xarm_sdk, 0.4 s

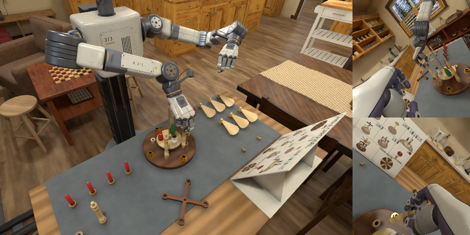R 610 19 189, 1 -3 -100, 100 0 1, 10, tips 15 33 124, 24 56 125, 7 59 125, -10 43 56, -22 42 51. L 517 295 290, 19 -36 -91, -43 81 -41, 18, tips 17 -24 107, 17 -70 108, 7 -44 74, -10 -40 66, -21 -39 59. Base. Camera 1019 -356 746, -57 46 -68, 61 79 2
right.set_servo_cartesian([609.9, 18.5, 189.1, 179.2, 1.5, 89.7])
right.set_gripper_position(88)
right.move_thumb(15.4, 32.8, 123.9)
right.move_index(24.0, 56.3, 125.1)
right.move_middle(6.6, 59.1, 125.2)
right.move_ring(-10.5, 42.8, 55.8)
right.move_little(-21.9, 41.7, 51.2)
left.set_servo_cartesian([516.9, 295.2, 290.0, -156.0, -0.1, -152.0])
left.set_gripper_position(157)
left.move_thumb(16.7, -24.0, 106.6)
left.move_index(17.1, -69.6, 107.7)
left.move_middle(6.6, -43.9, 73.7)
left.move_ring(-10.1, -40.0, 65.8)
left.move_little(-21.3, -39.3, 59.4)
base.move(0.0, 0.0, 0.0)

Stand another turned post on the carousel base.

right.set_servo_cartesian([590.2, 49.7, 189.4, 179.3, 1.8, 89.8])
right.set_gripper_position(0)
right.move_thumb(17.4, 42.8, 120.9)
right.move_index(23.0, 51.3, 124.1)
right.move_middle(6.3, 53.4, 123.0)
right.move_ring(-10.7, 43.2, 55.5)
right.move_little(-21.0, 40.8, 52.0)
left.set_servo_cartesian([516.8, 295.0, 289.9, -156.0, -0.1, -151.9])
left.set_gripper_position(160)
left.move_thumb(16.7, -23.9, 106.7)
left.move_index(16.2, -69.9, 107.1)
left.move_middle(6.6, -43.8, 73.0)
left.move_ring(-10.2, -40.0, 65.5)
left.move_little(-21.0, -39.4, 59.4)
